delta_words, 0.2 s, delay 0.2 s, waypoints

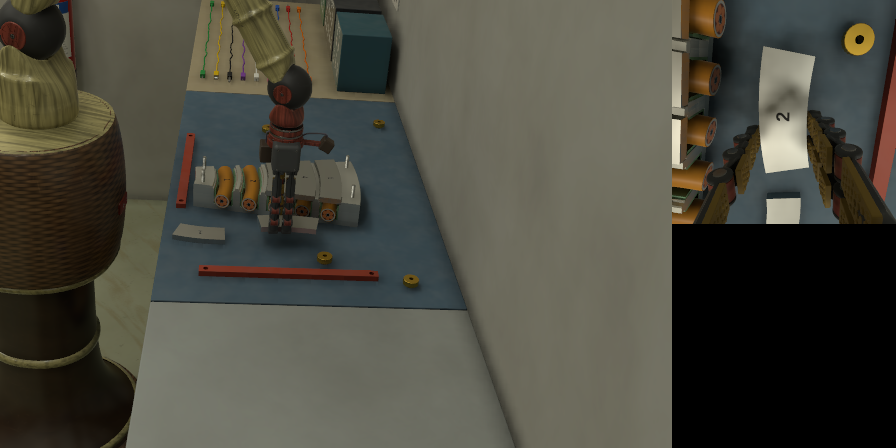R -29 878 1471, -1 100 1, 14 1 -99, 46. Base. Camera 935, 5 51 86, 100 -10 0

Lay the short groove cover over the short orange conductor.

R right 1 up 10 tipaway 0 close 12 B500500500
